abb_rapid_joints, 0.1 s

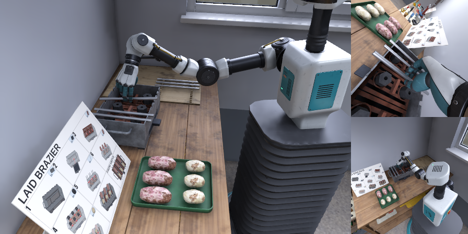R joints 76 2 52 35 -101 -65, 694 -151 961, 13 -3 -99, 26 97 0, 6, tips 15 36 124, 24 56 126, 6 58 125, -10 42 56, -22 42 51. Torso joints 256. Base. Camera 638 867 1561, -12 -82 -57, -99 12 3
MoveAbsJ [76.1,1.6,51.9,35.4,-101.3,-65.5], vmax, fine, tool0;
g_MoveTo 6.3;
Set_thumb [14.8,35.9,124.1];
Set_index [24.3,56.1,125.6];
Set_middle [5.8,58.4,125.0];
Set_ring [-9.7,42.0,56.1];
Set_little [-21.9,41.7,50.6];
Set_torso [256.1];
Set_base [0.0,0.0,0.0];

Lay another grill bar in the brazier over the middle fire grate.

MoveAbsJ [75.3,1.4,53.3,34.9,-101.1,-65.3], vmax, fine, tool0;
g_MoveTo 0.0;
Set_thumb [16.6,48.9,119.6];
Set_index [22.9,48.9,123.6];
Set_middle [5.5,52.9,122.7];
Set_ring [-9.8,41.4,56.5];
Set_little [-21.2,40.9,51.0];
Set_base [0.0,-0.2,0.0];
